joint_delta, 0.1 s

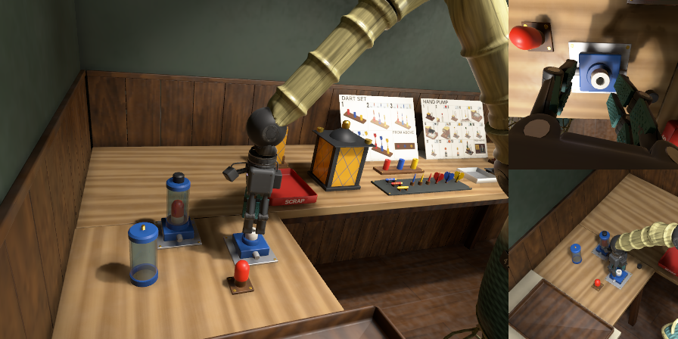R joints 145 0 10 109 -10 -37 7, 705 -131 101, 1 1 -100, 16 -99 -1, 55. Torso joints 519. Camera 683 576 550, 4 -91 -41, -99 -10 11

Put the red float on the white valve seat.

R507471527482519477522500
